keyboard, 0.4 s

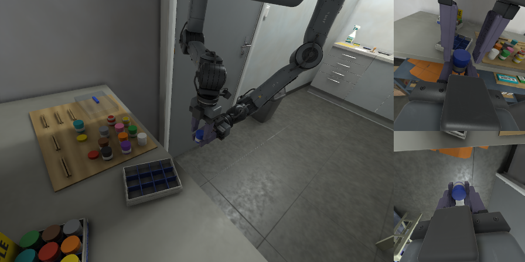R 72 412 500, 0 100 0, -75 0 66, 46. L 70 449 497, -74 21 -64, -66 0 75, 31. Base. Camera 527, 9 63 77, 99 -14 0

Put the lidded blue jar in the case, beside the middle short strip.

R> x46 L> x5
